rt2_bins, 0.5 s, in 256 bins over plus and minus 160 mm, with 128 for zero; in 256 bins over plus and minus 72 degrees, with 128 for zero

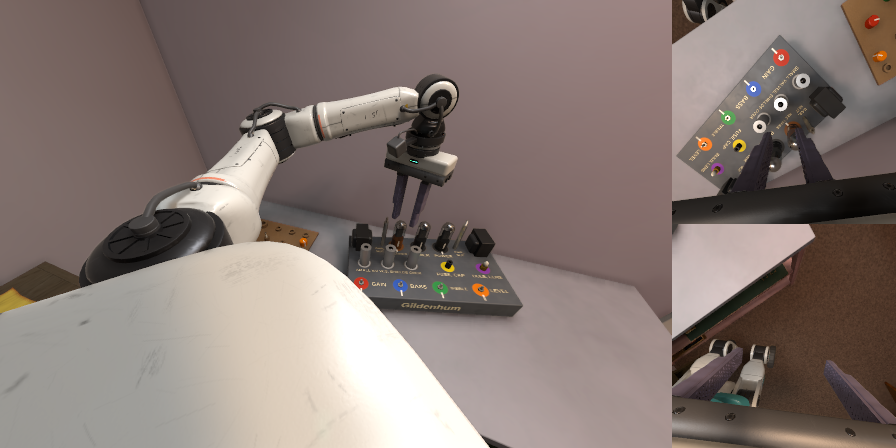R 330 -260 1092, 0 0 -100, 0 -100 0, 128. L 461 376 997, 1 0 -100, -34 94 0, 36. Base. Head 62 40. Camera 110 75 1335, 36 68 -64, 88 -47 0

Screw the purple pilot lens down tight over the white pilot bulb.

0 128 128 128 128 128 128 0 55 189 119 128 128 147 183 128 128 128 128 128
